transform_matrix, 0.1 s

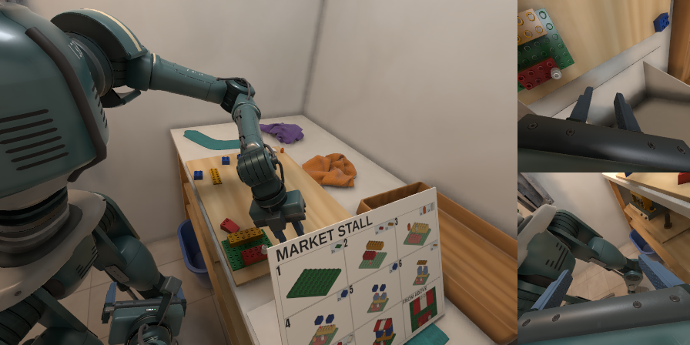R 191 -40 851, -48 77 -42, 87 36 -35, 110. L 494 81 922, 47 0 -88, 88 -9 47, 36. Base. Camera 413 -305 1361, -2 82 -57, 99 8 8
right matrix: 0.117 0.867 -0.485 0.191 0.535 0.356 0.766 -0.040 0.836 -0.349 -0.422 0.851; gripper: 0.110
left matrix: 0.081 0.880 0.467 0.494 0.996 -0.090 -0.003 0.081 0.039 0.466 -0.884 0.922; gripper: 0.036
base: 0.000 0.000 0.000

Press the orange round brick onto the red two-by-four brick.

right matrix: 0.117 0.867 -0.485 0.191 0.536 0.356 0.766 -0.040 0.836 -0.349 -0.422 0.851
left matrix: -0.217 0.840 0.498 0.519 0.964 0.264 -0.025 0.083 -0.152 0.475 -0.867 0.936
